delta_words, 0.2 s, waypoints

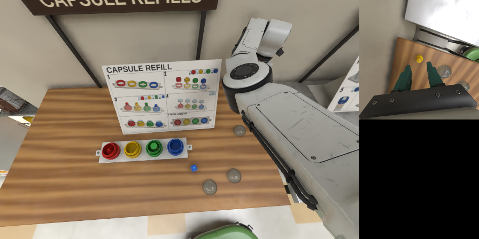R 332 517 491, 0 100 0, 53 0 -85, 40. Base. Head -15 62. Camera 608, 0 88 47, 100 0 0

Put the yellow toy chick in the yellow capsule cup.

R down 10 B500500500 E500499
